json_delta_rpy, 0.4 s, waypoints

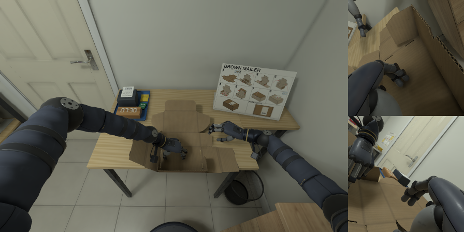R 552 -209 98, 27 56 -78, 34 70 63, 50, tips 14 14 124, 23 79 125, 6 80 125, -10 40 66, -21 39 59. L 475 -3 16, 0 -1 -100, -8 100 -1, 72, tips 16 -1 124, 24 -91 125, 7 -87 124, -10 -41 65, -21 -39 58. Base. Head 0 48. Camera 124 0 718, 67 0 -74, 0 -100 0

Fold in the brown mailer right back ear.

{"right": {"position": {"x": 55.0, "y": -8.3, "z": -56.8}, "rotation": {"roll": -0.6, "pitch": 0.4, "yaw": -4.4}, "thumb": {"thumb_x": 0.4, "thumb_y": -0.1, "thumb_z": -0.2}, "index": {"index_x": 0.0, "index_y": 0.2, "index_z": 0.0}, "middle": {"middle_x": 0.2, "middle_y": 0.3, "middle_z": -0.2}, "ring": {"ring_x": -0.1, "ring_y": -0.2, "ring_z": 0.5}, "little": {"little_x": 0.1, "little_y": 0.0, "little_z": -0.2}}, "left": {"position": {"x": -0.9, "y": 3.4, "z": -18.1}, "rotation": {"roll": 0.5, "pitch": 0.2, "yaw": 0.0}, "grip": 0.60, "thumb": {"thumb_x": -1.1, "thumb_y": -4.5, "thumb_z": 0.3}, "index": {"index_x": -0.8, "index_y": 1.1, "index_z": 0.4}, "middle": {"middle_x": -0.2, "middle_y": -1.7, "middle_z": 0.9}, "ring": {"ring_x": 0.0, "ring_y": 0.0, "ring_z": 0.2}, "little": {"little_x": 0.3, "little_y": 0.0, "little_z": 0.0}}, "head": {"pan": -0.1, "tilt": 0.1}}
